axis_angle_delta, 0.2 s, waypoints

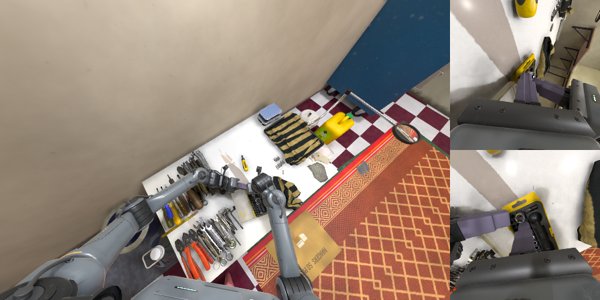R 368 -127 46, -2 -1 -100, 19 -98 0, 0. L 390 -84 35, 2 -88 -48, 1 -48 88, 0. Base. Camera 220 8 882, 41 6 -91, 14 -99 0

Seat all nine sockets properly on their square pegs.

right position: 0.5 0.4 0.6; rotation: -0.24 0.97 -0.02 0.7
left position: -0.4 0.2 -0.8; rotation: 1.00 -0.08 0.05 1.2; gripper: 0.0
base: 0.0 0.0 0.0
